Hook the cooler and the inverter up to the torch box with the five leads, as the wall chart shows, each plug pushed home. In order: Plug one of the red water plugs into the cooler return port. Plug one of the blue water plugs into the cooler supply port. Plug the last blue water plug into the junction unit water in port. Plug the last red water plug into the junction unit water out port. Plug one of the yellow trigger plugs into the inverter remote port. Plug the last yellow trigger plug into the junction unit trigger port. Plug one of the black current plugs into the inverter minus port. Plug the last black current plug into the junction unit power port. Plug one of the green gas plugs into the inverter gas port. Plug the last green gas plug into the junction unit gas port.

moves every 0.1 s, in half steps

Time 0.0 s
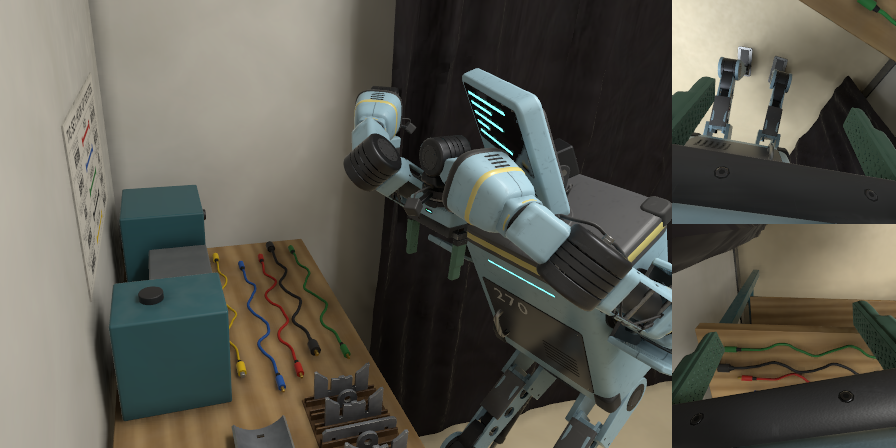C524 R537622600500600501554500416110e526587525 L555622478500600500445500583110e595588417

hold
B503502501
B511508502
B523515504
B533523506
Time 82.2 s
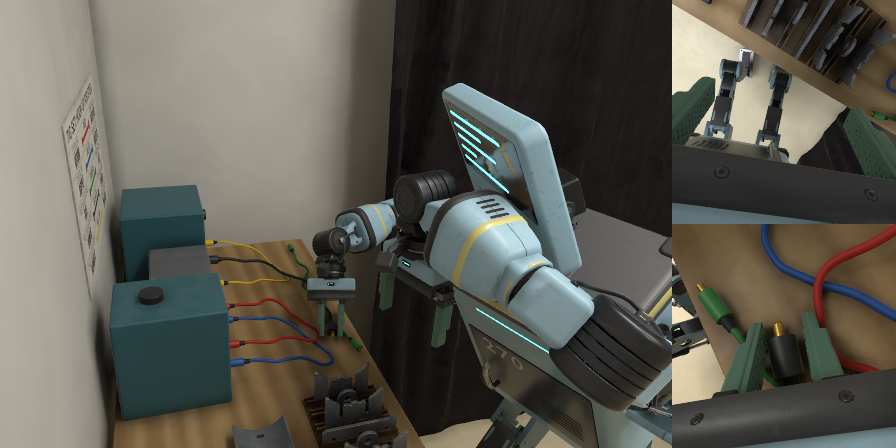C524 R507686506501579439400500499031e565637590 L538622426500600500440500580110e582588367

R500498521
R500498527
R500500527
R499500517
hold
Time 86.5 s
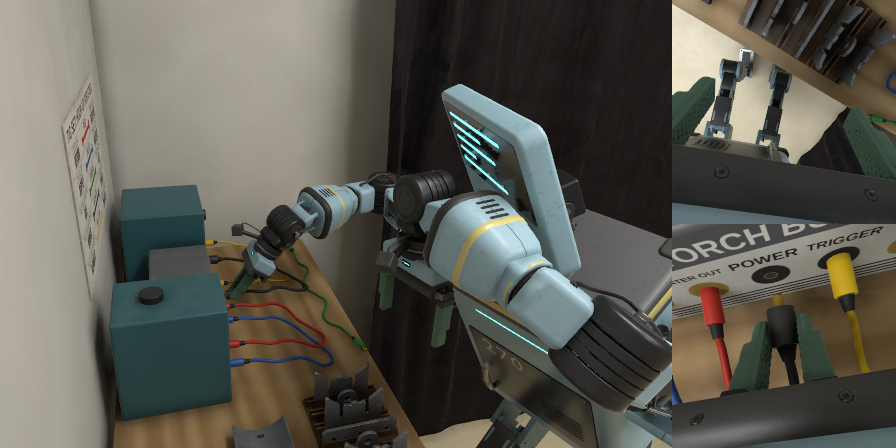C524 R447673528441579482470500595023e541626585 L538622426500600500441500580110e582588367

hold
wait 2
R490494495499500501500
R481490491498500504500
R479492492
R485498495
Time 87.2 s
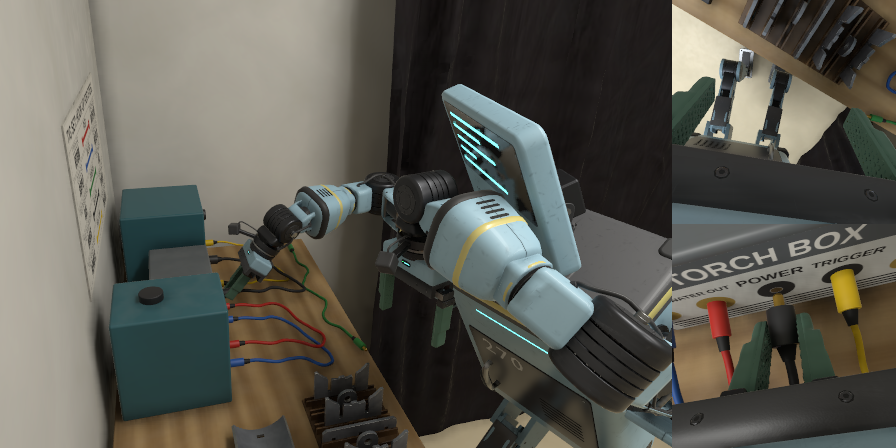C524 R444672527440578481470500595023e538627584 L538622426500600500440500580110e582588367

R489500497
R489502497
R478500493
R467498490
R471498491
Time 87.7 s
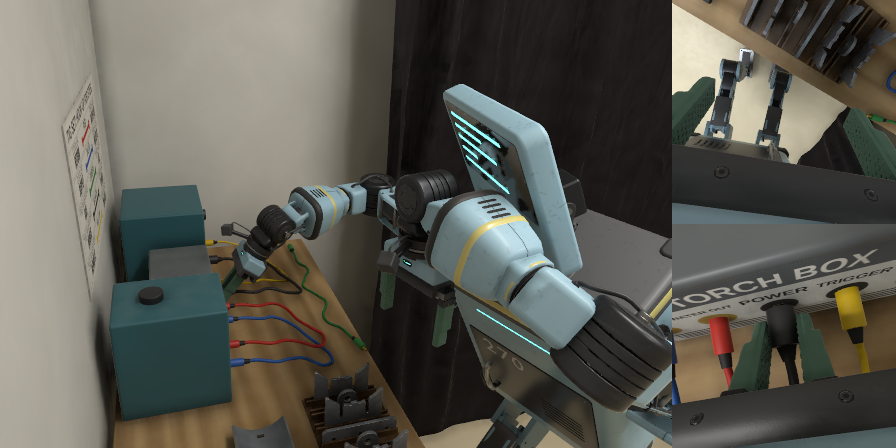C524 R440672526441579481470500595023e534627582 L539622427500600500441499580110e582588367

R480498496
R494496500
R504498504
R506496503
hold
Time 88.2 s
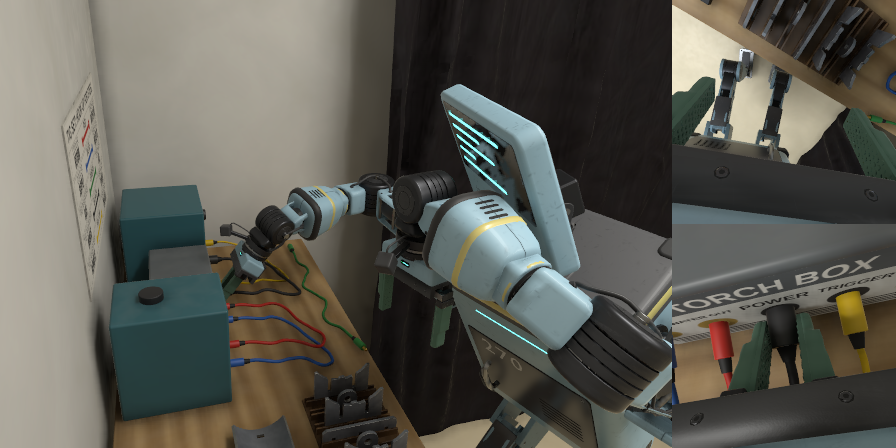C524 R440673526440578481470500595023e535627582 L538622426500600500440500580110e582588367

R504496502
hold
R504496502500500500512
R501496501
R500494500
R507480502500498500500e510504505
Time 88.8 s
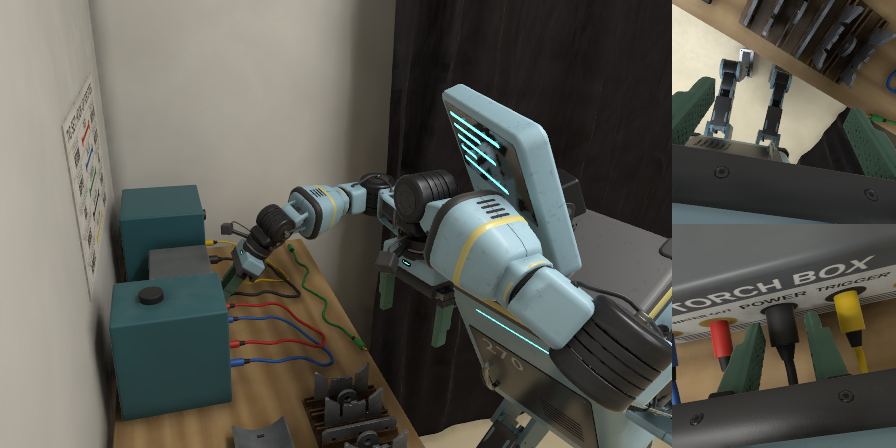C524 R440672526440578481470500595035e535627582 L538622427500600500441500580110e582588367

R521458502500496500505e518504508
R548442497500482500500e537498515
R570440488500464500505e553500520
R582462480500450500500
R585484472499442499506
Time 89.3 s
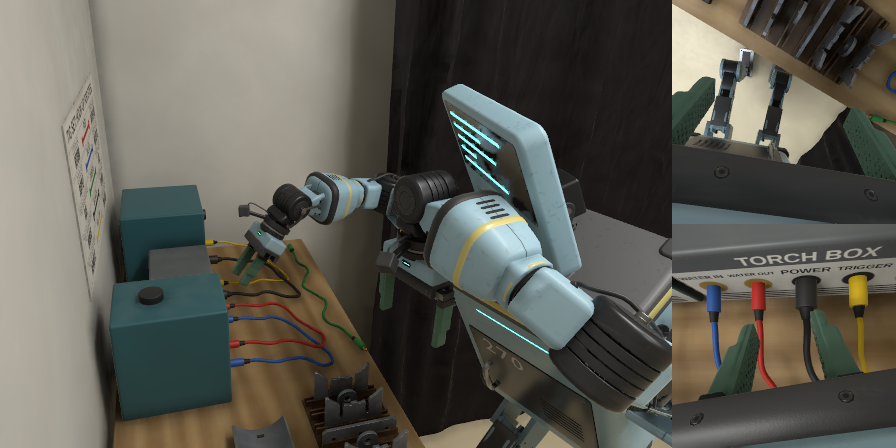C524 R454659524445578468449499586045e546627586 L538622426500600500441500580110e582588367

R585498469499438499500
R585498469499436499504e538514509
R586500470497436497500e531520507
R586502470497436497500e520520504
R588504472499438499500e515518502
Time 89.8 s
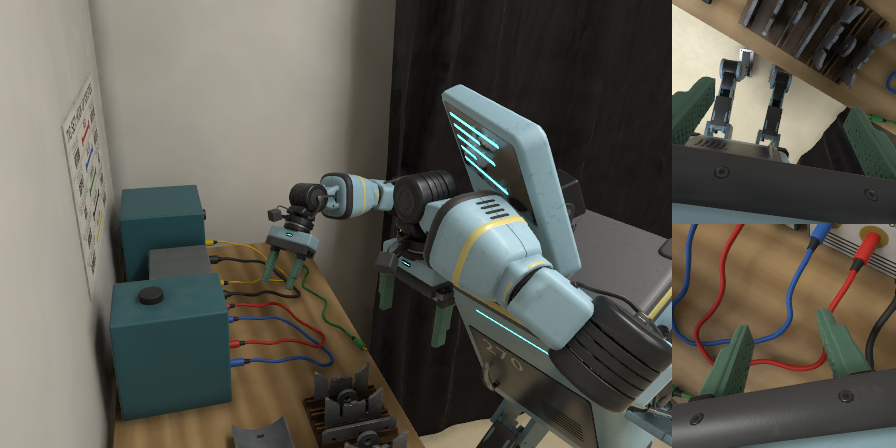C524 R477659516472578444411500545055e555631589 L538622426500600500440500580110e582588367

R589506473499438499503e513516502
R589508476499438499500e504512499
R588510478499436499500e500510500
R588514478500438500500e496512498
R589514479501438499500
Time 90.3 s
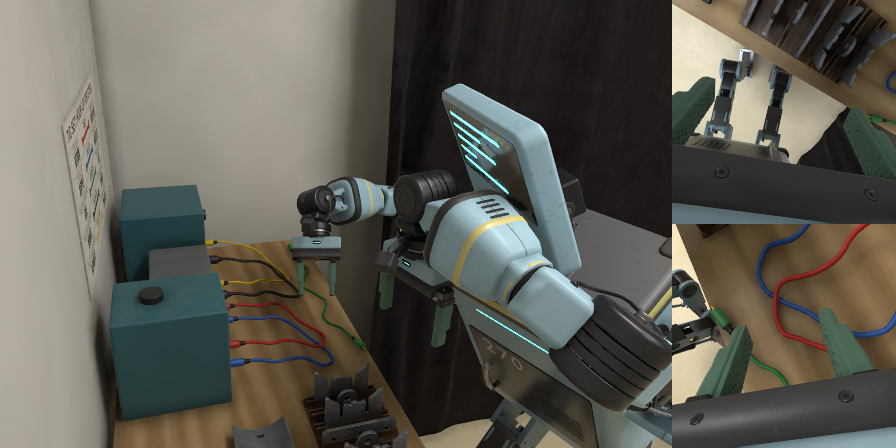C524 R500662510506578438400499490058e557634589 L538622426500600500441500580110e582588367

R584514483500440497500
R580514484500442497500
R563510486499454499500
R543506491500468500500
R521504497
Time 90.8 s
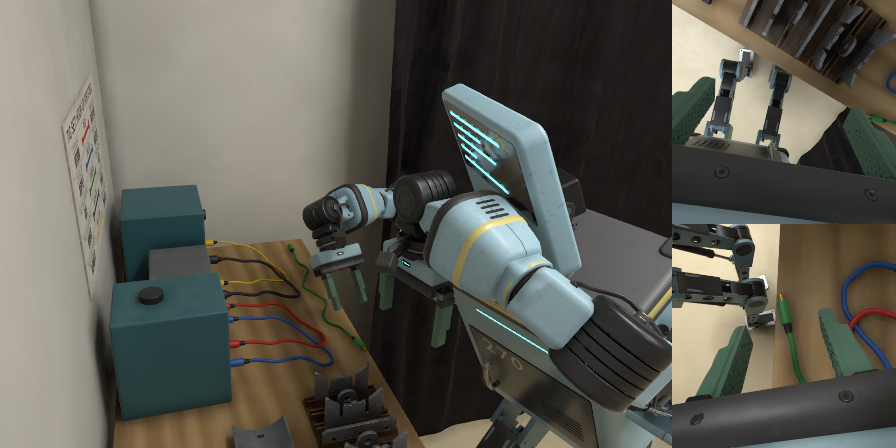C524 R518665506532579447415500448058e554634588 L538622426500600500440500580110e582588367

hold
R500500500499500499500
hold
hold
R505518493500500500489e500508500
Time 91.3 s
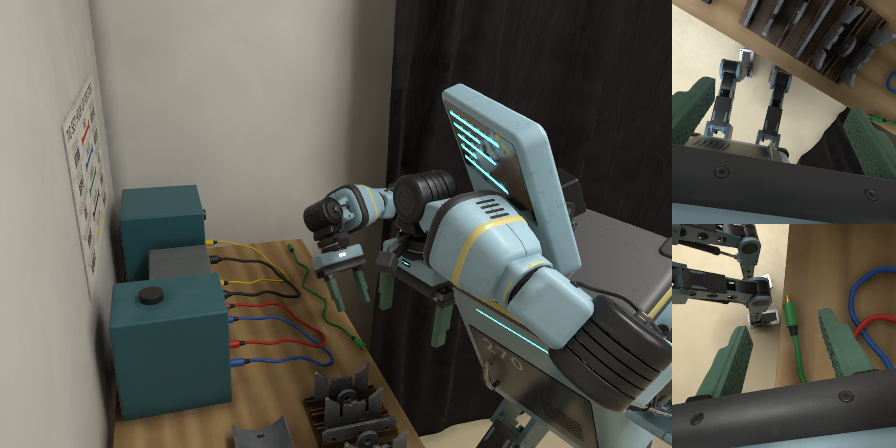C524 R519665506533579448416500446058e554634588 L538622426500600500440500580110e582588367

R508536485500500500474
R511546479
R513552475501500501492
R511558479
R508560485500502500500
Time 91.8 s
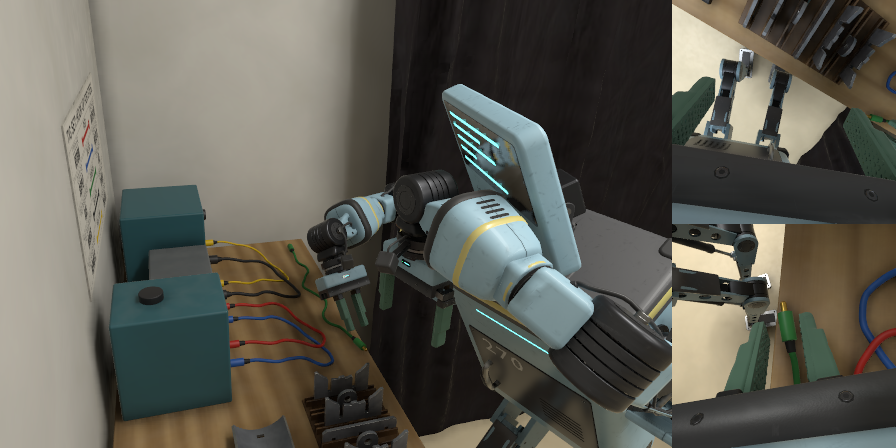C524 R522678500533579448416500446027e553634588 L538622426500600500440500580110e582588367

R503550492e494502500
R499534496500504500500e496504498
R488518495501508501500e499504501
R482508492501512501497
R476500489500514500500
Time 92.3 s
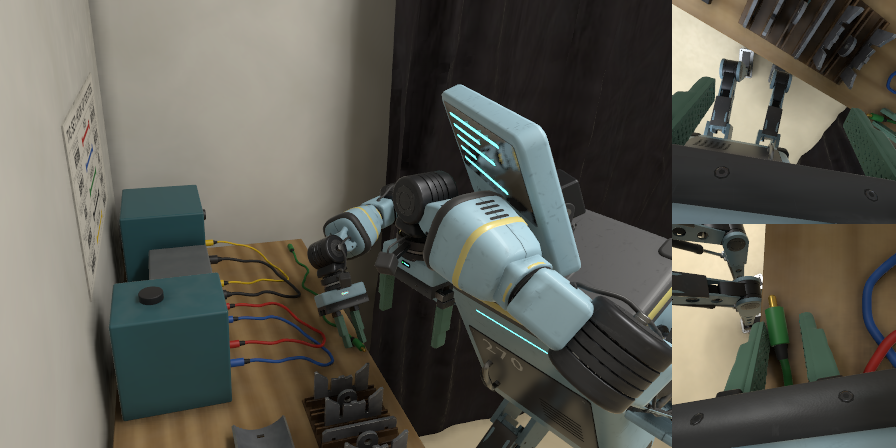C524 R520686498530579447413500451024e551634588 L538622426500600500440500580110e582589367

R476498489500516500500
R478500490500516500500
R478500490500514500500
R479500492500514500500
R482498492500512500506
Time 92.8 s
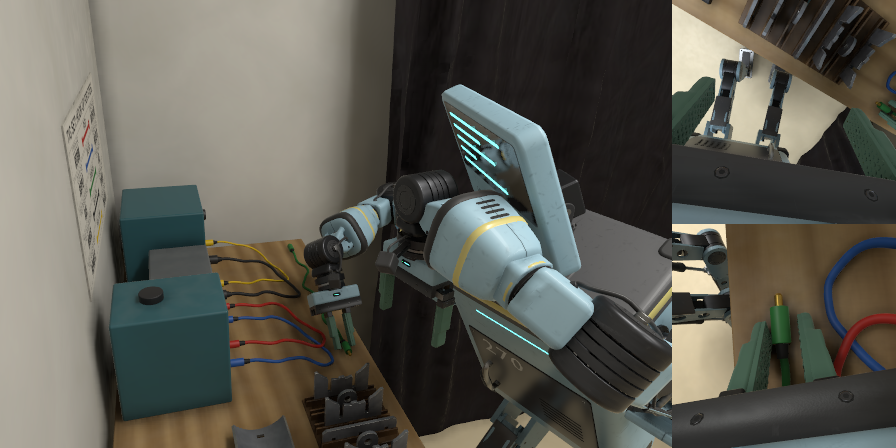C524 R514686496523579443407501463024e549634587 L538622426500600500440500580110e582588367

R492488497
R500476500501502501500
R503462503
R501454501500502500500e506506500
R500468500
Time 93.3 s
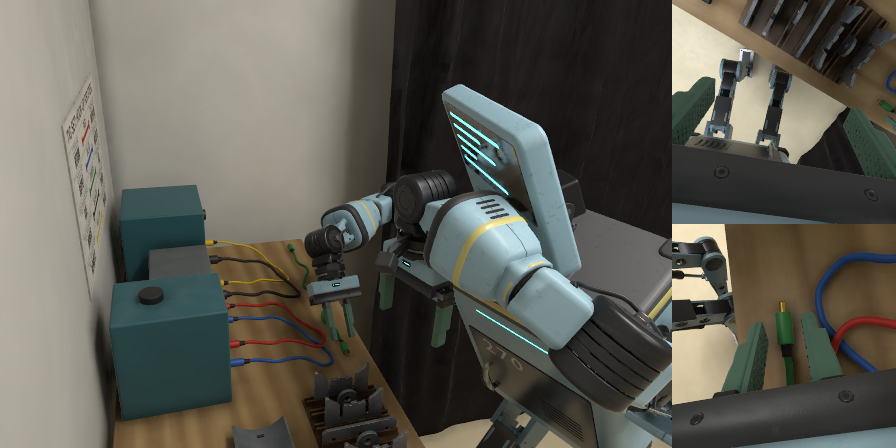C524 R513678495520579442406500467030e550634588 L538622426500600500441500580110e582588367

hold
hold
R500500500
R497494503500502500503
R484470515499520501500
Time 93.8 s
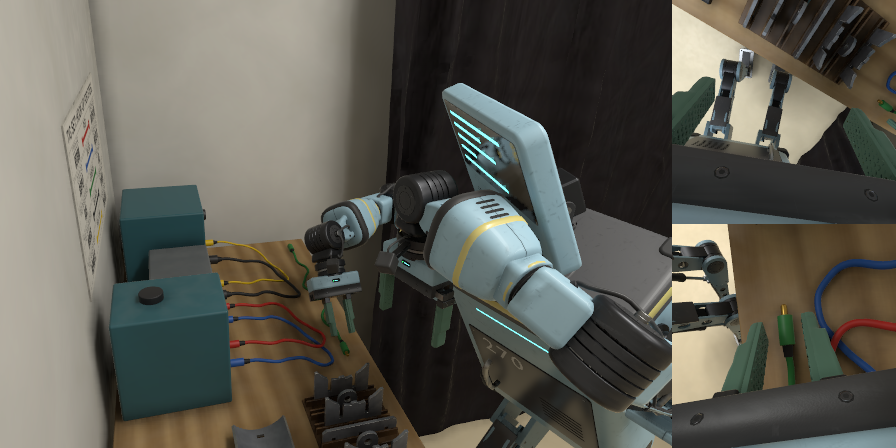C524 R513676496520579442405501468033e550634588 L538622426500600500441500580110e582588367

R467450529499538501504
R455456540501550501500e555504510
R450476546503556500504e552506507
R448488547500560500500
R447488548500560500504
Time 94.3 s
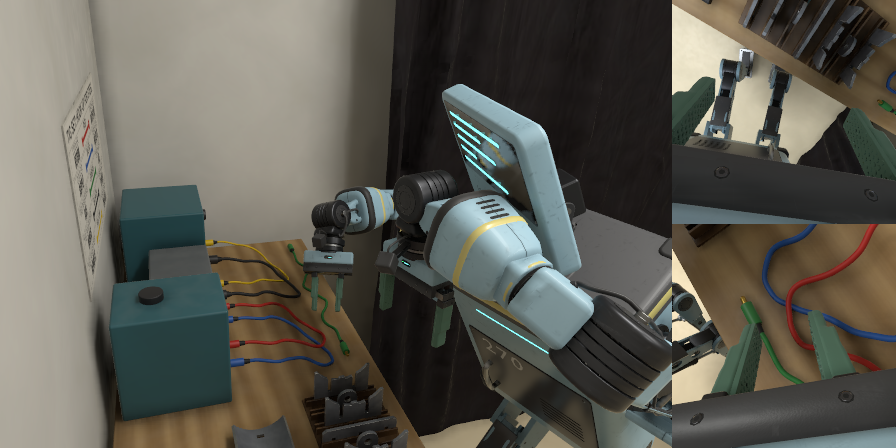C524 R502667506492579439401500513041e564635590 L538622426500600500440500580110e582588367

R446488551501560501500
R448488553501560501504e535488500
R449488554501560501500e530490500
R449488554501560501504e520480498
R450490556501560499500e514476501
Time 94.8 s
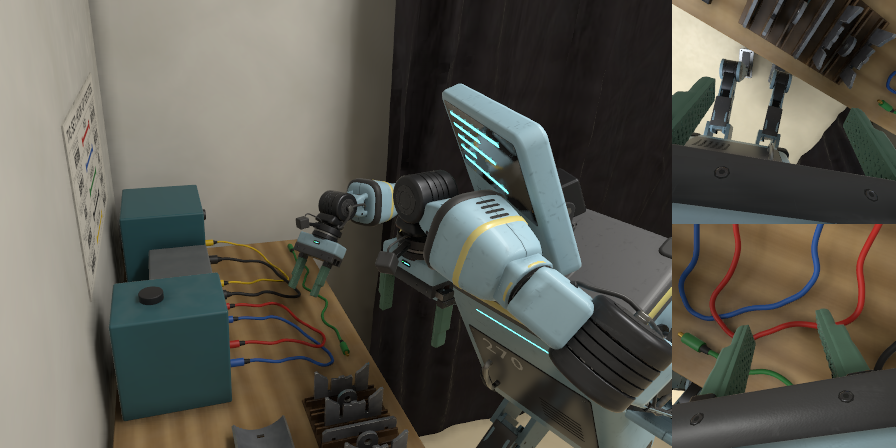C524 R488664521461579452423500563053e572631590 L538622426500600500440500580110e582588367

R452488557501560499500e506478500
R456488561501560501500e503476497
R461492567501560501504e507480499
R469494573501562501500e506482497
R475498579503562500500e508482500
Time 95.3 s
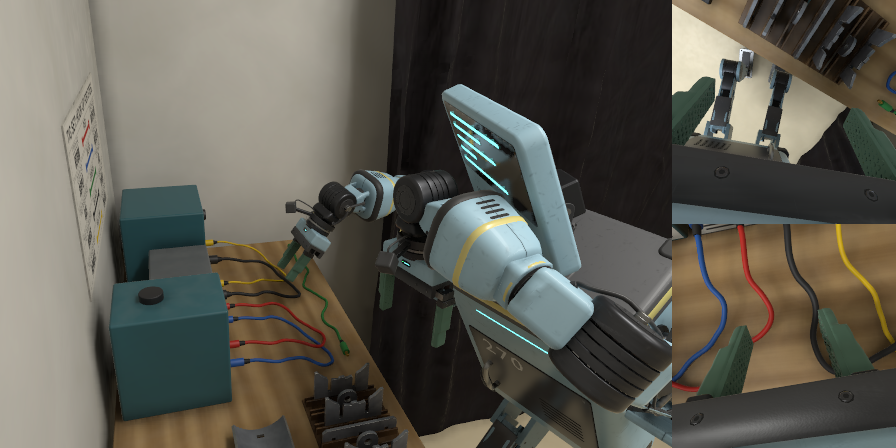C524 R477661538442579480467500595057e574625590 L538622426500600500441500580110e582588367

R483500586501560501500e509488498
R490502590501560501500e513490499
R497504595500560500500e509492498
R502506598501560499500e507492499
R503506599501560499500e503494500
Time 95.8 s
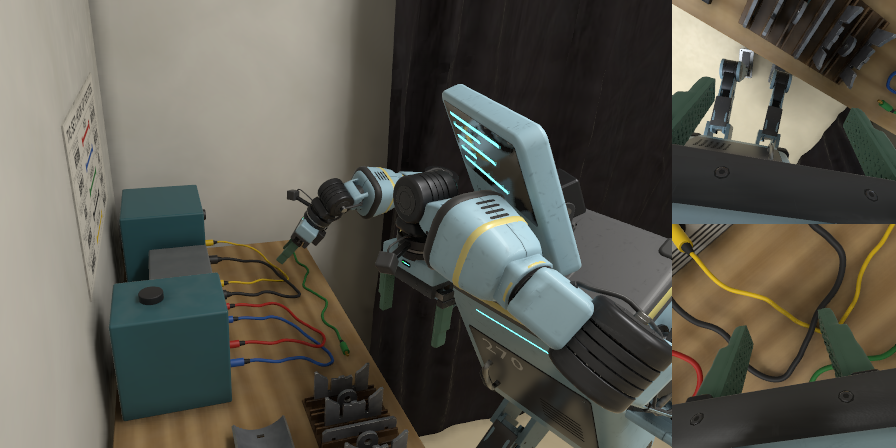C524 R475662562440579513522500597057e577622589 L538622426500600500441500580110e582588367

R505506598503560500500
R505506598503560500500
R505506598501560501500
R506506597501560501500e476496500
R508506595501560499500e472500501
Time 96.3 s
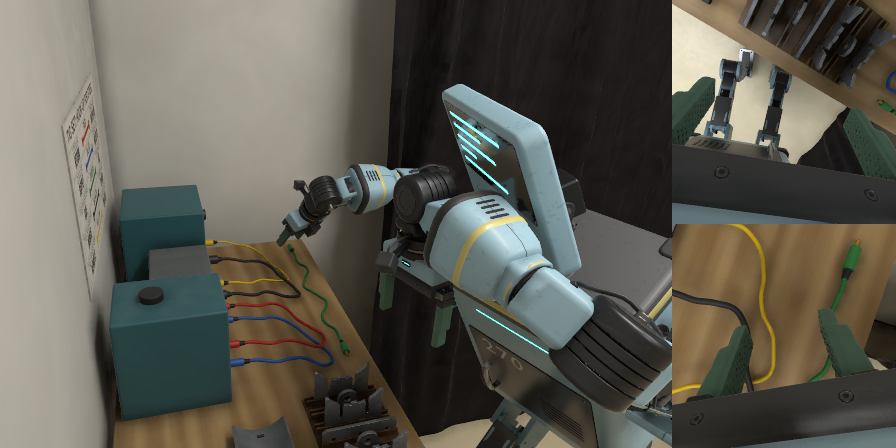C524 R476664589456579543570501571057e574620589 L538622426500600500440500580110e582588367

R508506592501558499500e466500501
R507506585501556499500
R506504567503544500500
R505502544501530501500
R503500521500514500500
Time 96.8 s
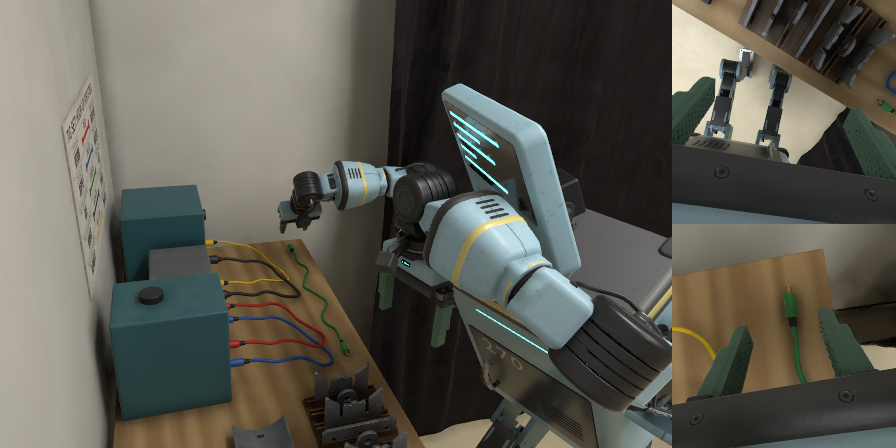C524 R478665609479579558594500534057e566620589 L538622426500600500441500580110e582588367

R501500507
hold
hold
R497516508500502500492
R492532518500502500473
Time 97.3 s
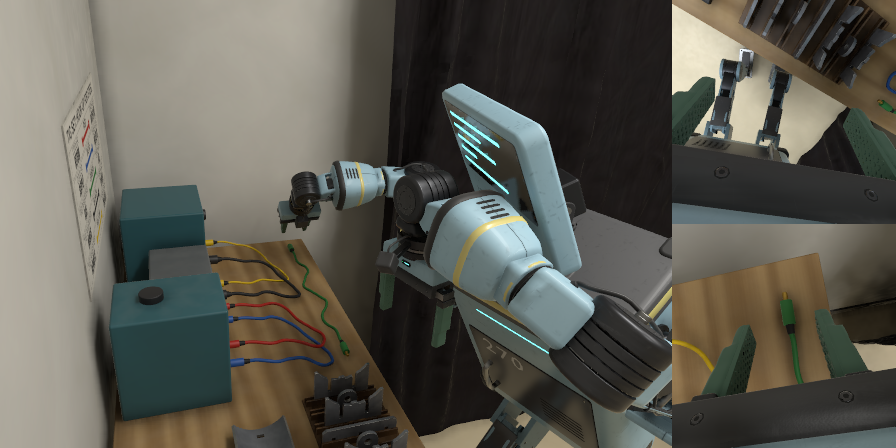C524 R478667611481579558595500532045e565620589 L538622426500600500440500580110e582588367

R489552529500502500500e487516501
R488566535500504500491e482518500
R490568528e482518500
R495560518501502501500
R498544507
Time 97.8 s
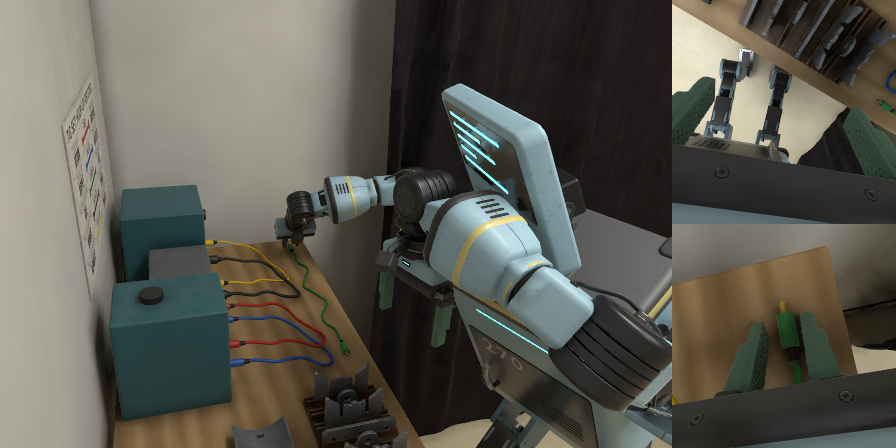C524 R475684618482579559596500529028e561624589 L538622426500600500441500580110e582588367

R500530500
R500516500
hold
hold
R501504501499500499472
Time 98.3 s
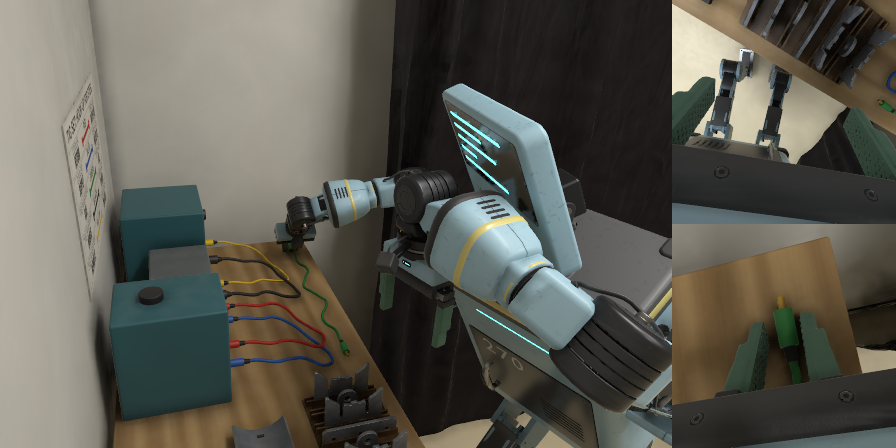C524 R475686618481578559596500530028e560624589 L538622426500600500440500580110e582588367

hold
R501504501
hold
hold
hold
R501480501
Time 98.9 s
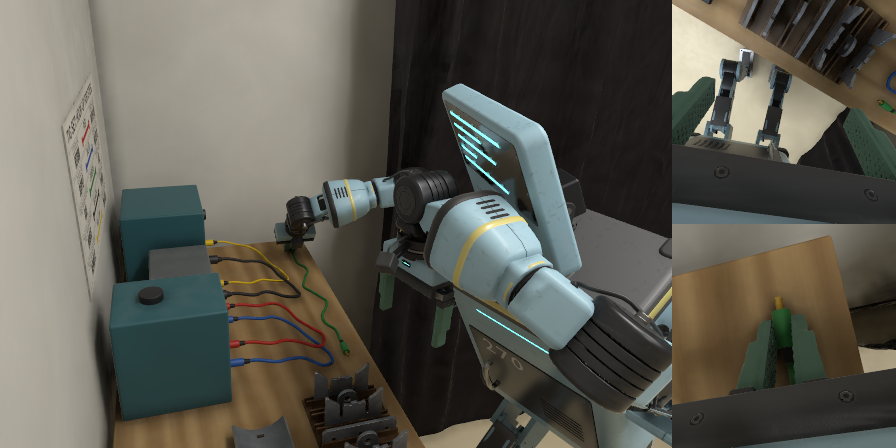C524 R475686617481579559595500530014e560624589 L538622426500600500440500580110e582588367

R499454501
R480422499e493492498
R461402495503502500500e472494496
R437402493504504502500e440494490
R416410490506506500500e413496481
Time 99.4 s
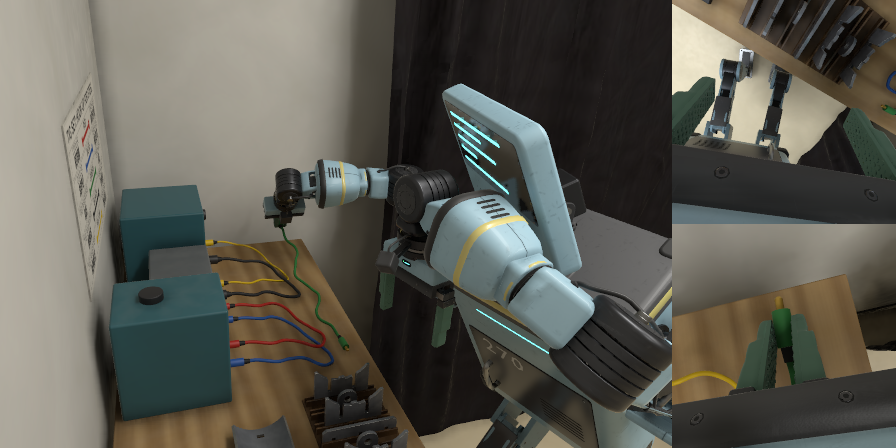C524 R465663617483578560596500528014e554622588 L538622426500600500441500580110e582588367

R403418488506506500500e397504472
R402422486507502502500e398508465
R405428484506488503500e411512464
R412436480504474502500
R439460480503458503500
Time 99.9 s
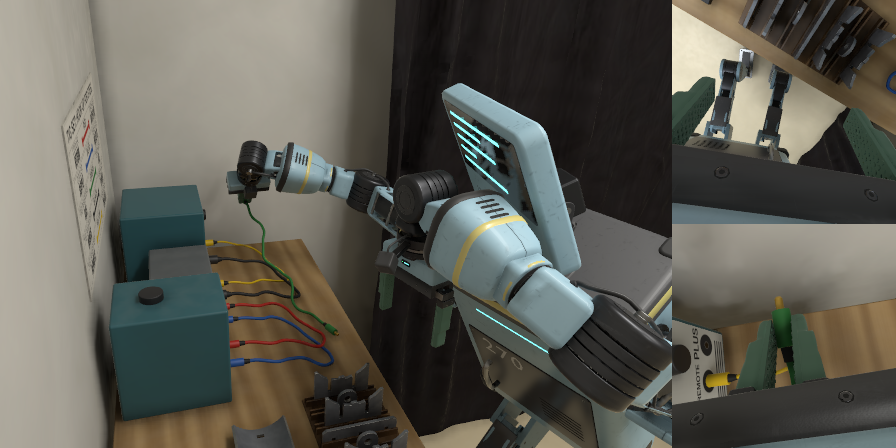C524 R441645612476576560593500538014e529624579 L538622426500600500441500580110e582588367

R468488480501446501500
R490502482499442501500
R494508478497440500500
R493512477496440498500e547502519
R491516473496440498500e537508515
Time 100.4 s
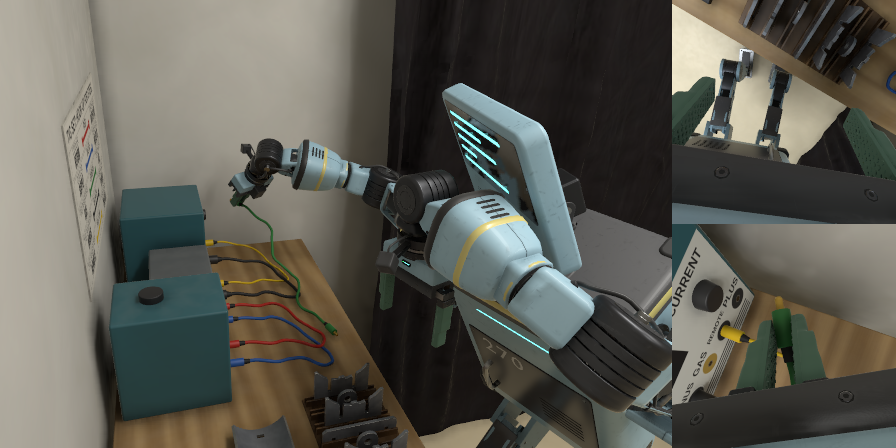C524 R437646606449576539561500580014e539623584 L538622426500600500440500580110e582588367

R491516473496440498500e526510511
R491516473497440497500e517510507
R490522468496442496500e508512503
R489532461497442497500e504516502
R488544451499440499500e499516501
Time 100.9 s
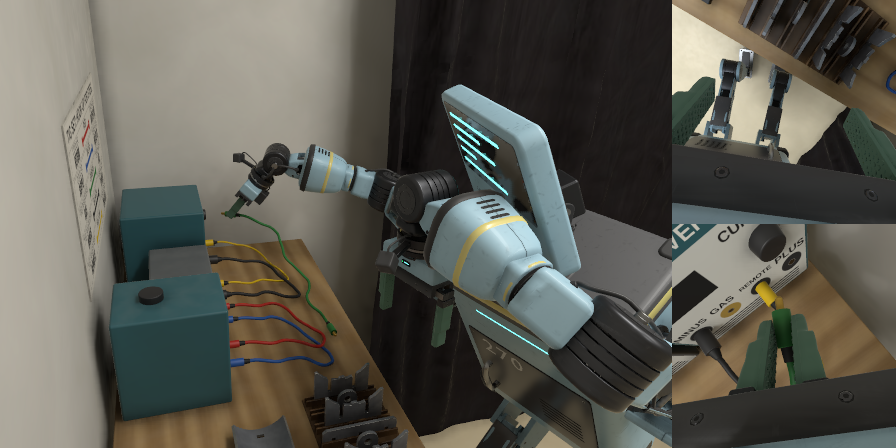C524 R435653597438578507511500599014e543626586 L538622426500600500440500580110e582588367

R490558447500440497500e496520498
R487566444499444499500e483520496
R486574445500450500500e479520495
R485566462500468500500
R485552481500486500500
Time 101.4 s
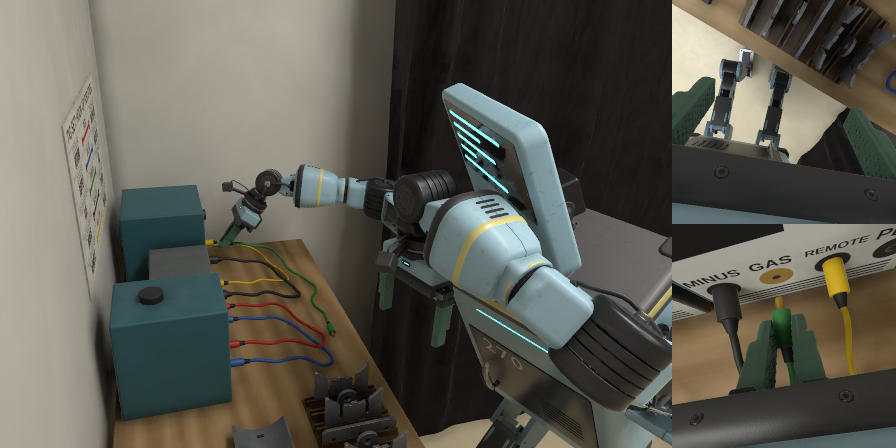C524 R431670585441579482471500596014e540631584 L538622426500600500441500580110e582588367

R485528492
R486508494
R493500498
hold
hold
hold
